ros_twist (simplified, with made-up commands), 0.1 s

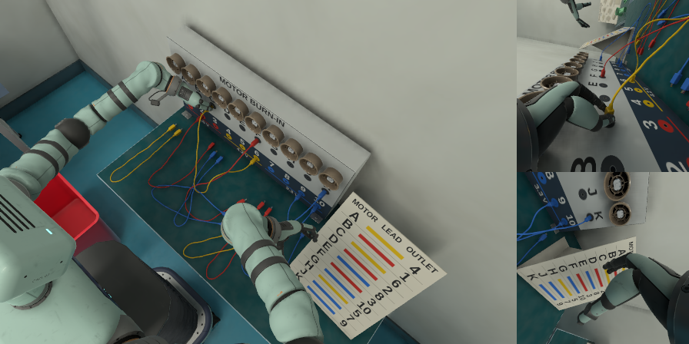R 458 -298 285, -10 -56 -82, 98 -18 0, 81, tips 13 -10 103, 18 89 104, 3 90 105. L 662 221 186, 55 -27 -79, 3 95 -31, 1, tips 15 -30 104, 13 -49 105, 6 -37 53. Base. Camera 230 -334 1075, 36 27 -89, 66 -75 4

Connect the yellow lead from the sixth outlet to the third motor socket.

right_twist: {linear: {x: 0.000, y: 0.000, z: 0.000}, angular: {x: 0.00, y: 0.00, z: 0.00}}
right_gripper: {position: 0.081}
right_thumb: {thumb_x: 0.000, thumb_y: 0.000, thumb_z: 0.000}
right_index: {index_x: 0.000, index_y: 0.000, index_z: 0.000}
right_middle: {middle_x: 0.000, middle_y: 0.000, middle_z: 0.000}
left_twist: {linear: {x: 0.023, y: 0.003, z: 0.001}, angular: {x: 0.00, y: 0.00, z: 0.00}}
left_gripper: {position: 0.000}
left_thumb: {thumb_x: 0.000, thumb_y: 0.000, thumb_z: 0.000}
left_index: {index_x: 0.000, index_y: 0.000, index_z: 0.000}
left_middle: {middle_x: 0.000, middle_y: 0.000, middle_z: 0.000}
cmd_vel: {linear: {x: 0.000, y: 0.000}, angular: {z: 0.00}}
